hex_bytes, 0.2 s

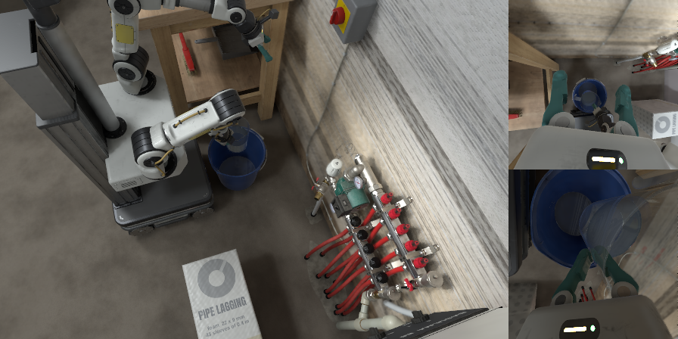R -66 1309 763, 20 94 27, 55 -34 77, 4. L 78 881 881, 56 83 3, 5 0 -100, 72. Camera 1705, 3 90 43, 100 -4 0

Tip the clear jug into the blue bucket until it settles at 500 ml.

80B8018037F47F87F4FFF800800800800800800000
